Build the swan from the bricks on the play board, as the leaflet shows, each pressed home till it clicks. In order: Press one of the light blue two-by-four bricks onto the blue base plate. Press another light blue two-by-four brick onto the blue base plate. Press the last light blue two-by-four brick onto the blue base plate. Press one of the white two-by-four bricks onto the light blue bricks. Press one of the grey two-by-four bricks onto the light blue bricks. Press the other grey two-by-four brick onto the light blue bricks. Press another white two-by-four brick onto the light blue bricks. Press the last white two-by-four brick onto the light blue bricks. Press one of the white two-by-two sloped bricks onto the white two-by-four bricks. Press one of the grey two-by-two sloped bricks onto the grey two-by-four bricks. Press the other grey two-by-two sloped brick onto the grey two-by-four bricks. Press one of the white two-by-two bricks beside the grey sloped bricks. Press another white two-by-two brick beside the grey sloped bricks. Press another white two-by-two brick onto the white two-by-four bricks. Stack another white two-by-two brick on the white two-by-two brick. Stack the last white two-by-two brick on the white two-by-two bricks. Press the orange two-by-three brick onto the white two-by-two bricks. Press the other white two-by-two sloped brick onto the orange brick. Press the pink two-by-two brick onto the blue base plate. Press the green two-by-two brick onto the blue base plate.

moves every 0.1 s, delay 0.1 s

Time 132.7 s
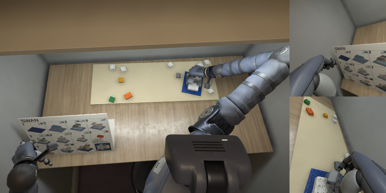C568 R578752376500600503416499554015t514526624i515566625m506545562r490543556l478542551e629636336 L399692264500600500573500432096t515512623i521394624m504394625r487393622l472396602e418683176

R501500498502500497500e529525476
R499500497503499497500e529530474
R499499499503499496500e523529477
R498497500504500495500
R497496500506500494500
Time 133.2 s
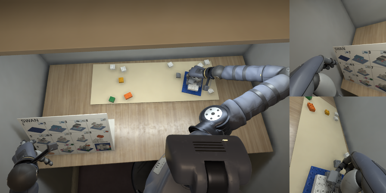C568 R579752376507599507416502554015t514526624i515566625m506545562r490543556l478542551e642649325 L400692264500600500573500432096t515512623i521394624m504394625r487393622l472396602e418683177

R498496499507500494500
R499495499506500494500
R500496500504500495500
hold
hold
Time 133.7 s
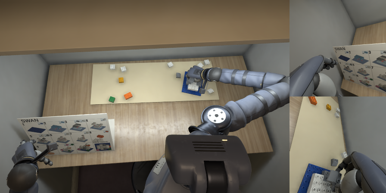C568 R579750376517597517416506554015t514526624i515566625m506545562r490543556l478542551e646657319 L399692264500600500573500432096t515512623i521394624m504394625r487393622l472396602e418683177

R499500500
hold
Re502506497
Re505514492
Re507517489
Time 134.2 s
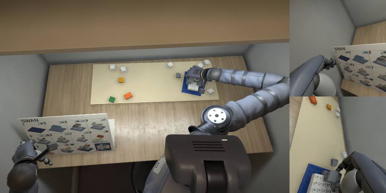C568 R578750376517597517416506554015t514526624i515566625m506545562r490543556l478542551e646658318 L399692264500600500573500432096t515512623i521394624m504394625r487393622l472396602e418683177

Re506520489
Re506522488
Re505521487
Re504522488
R500500500e503526487
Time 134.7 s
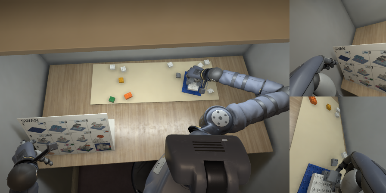C568 R578750376517597517416505554015t514526624i515566625m506545562r490543556l478542551e649668313 L399692264500600500573500432096t515512623i521394624m504394625r487393622l472396602e418684177

Re502528486
Re501520490
hold
hold
hold
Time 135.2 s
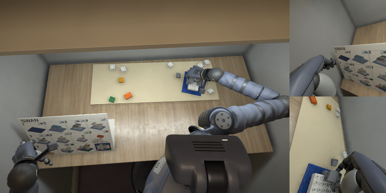C568 R579750376517597517416505554015t514526624i515566625m506545562r490543556l478542551e650679307 L399692264500600500573500432096t515512623i521394624m504394625r487393622l472396602e418683177

hold
R501500500
R506500500499497501500
R513500500496493501500
R520500500494489502500
R523500500493486503500e502485497
